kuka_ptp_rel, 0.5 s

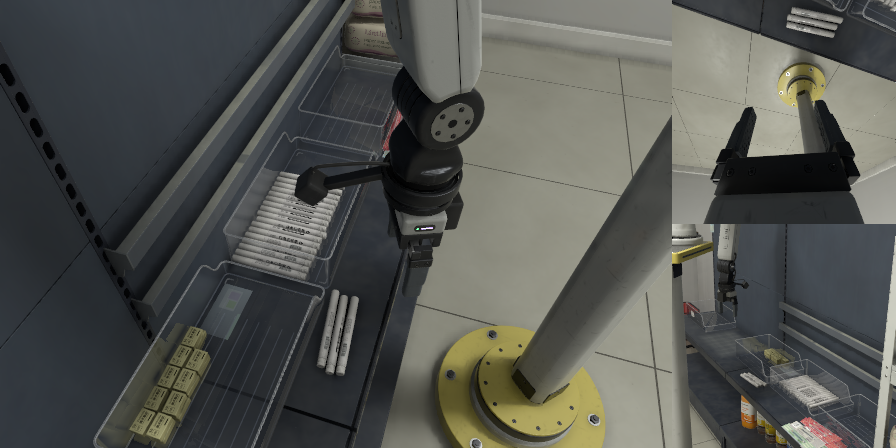R joints 12 71 124 0 -16 10, 359 -51 308, 2 0 -100, -35 -93 0, 68. Camera 574 198 719, -31 -58 -75, -89 46 1

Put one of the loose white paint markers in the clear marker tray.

PTP_REL {A1 1.93, A2 8.38, A3 -7.98, A4 0.40, A5 -1.40, A6 17.83}
